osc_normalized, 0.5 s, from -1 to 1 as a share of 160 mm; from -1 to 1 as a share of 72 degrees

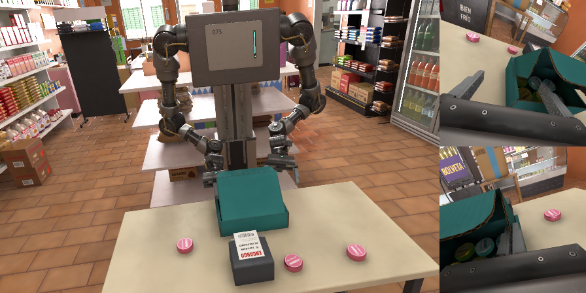R 360 -117 104, 99 2 -16, 2 -100 -4, 2. L 308 144 109, 93 -16 -33, -11 -98 17, 108. Base. Camera 1276 -119 736, -91 2 -42, 6 99 -8

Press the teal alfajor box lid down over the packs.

[0.002, 0.000, -0.001, 0.001, -0.003, 0.000, 0.99, 0.515, 0.253, 0.079, -0.145, 0.174, -0.287, -0.96, 0.000, 0.000, 0.000]
